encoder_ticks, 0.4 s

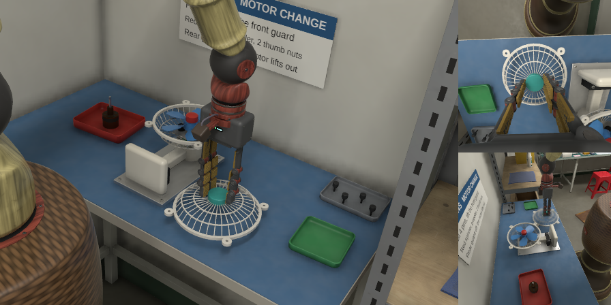R joints 13 6 41 106 0 27 -24, 461 -95 891, -1 0 -100, -20 98 0, 41. Torso joints 248. Base. Camera -216 -705 1565, 63 56 -54, 70 -71 9
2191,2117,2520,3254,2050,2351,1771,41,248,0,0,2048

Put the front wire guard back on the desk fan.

2165,2052,2459,3267,2049,2464,1799,31,248,0,0,2048
